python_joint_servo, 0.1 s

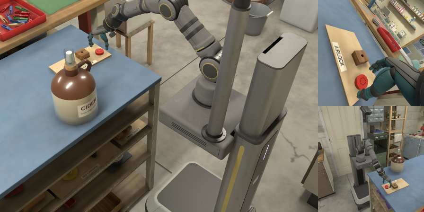R joints -5 45 -8 80 44 26 -56, 635 52 49, 0 0 -100, 93 37 0, 61, tips 12 2 105, 18 76 106, 3 77 106. Torso joints 553. Base. Camera -471 1034 1099, 43 -57 -70, -77 -64 5
arm.servo_j([-0.091, 0.780, -0.133, 1.404, 0.765, 0.451, -0.969])
arm.gripper.move(0.061)
arm.move_thumb(0.012, 0.002, 0.105)
arm.move_index(0.018, 0.076, 0.106)
arm.move_middle(0.003, 0.077, 0.106)
torso.move(0.553)
base.move(0.000, 0.000, 0.000)

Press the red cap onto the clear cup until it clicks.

arm.servo_j([-0.084, 0.796, -0.127, 1.390, 0.768, 0.446, -0.976])
arm.move_thumb(0.013, 0.002, 0.105)
